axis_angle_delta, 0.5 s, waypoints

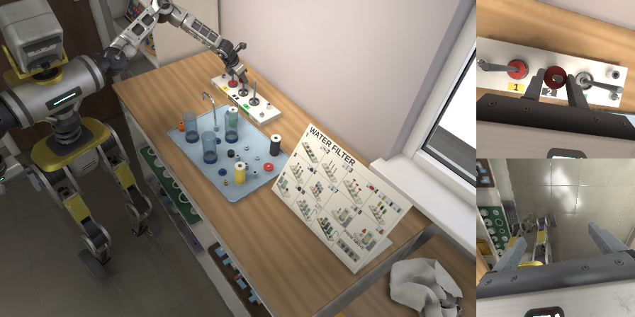R 288 -283 298, 0 0 -100, 0 -100 0, 110. L 212 740 120, 11 44 -89, 97 -23 0, 38. Base. Camera 1129 -305 1111, -45 50 -74, 74 67 0

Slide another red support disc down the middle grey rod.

right position: 0.0 0.0 -0.1; rotation: 0.75 0.66 -0.03 0.1
left position: 0.0 0.0 -5.6; rotation: 0.95 -0.29 -0.15 0.1; gripper: 2.8
base: 0.0 0.0 0.1
